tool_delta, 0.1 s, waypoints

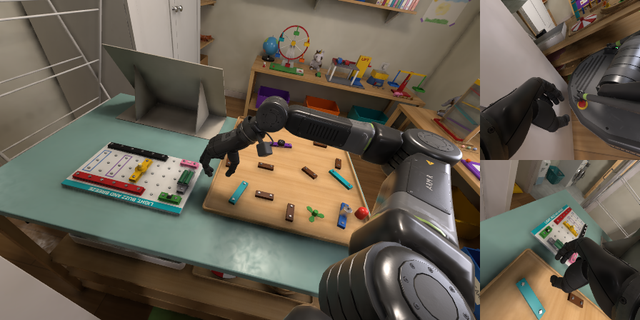R -3 407 397, -1 100 1, -100 -1 4, 34, tips 15 22 124, 24 71 125, 6 71 125, -10 41 66, -21 39 59. L -138 807 -314, 8 99 15, 21 13 -97, 31, tips 15 -23 124, 21 -70 126, 4 -70 125, -12 -71 122, -28 -73 109. Base. Head -45 34. Camera 1246, 9 66 74, 99 -14 0

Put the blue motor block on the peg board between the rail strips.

R515369498502502502501t500500500i500501500m500500500r500500500l500500500 L499500500500501501499t500500500i500500500m500500500l500499500 B500500501 E502499
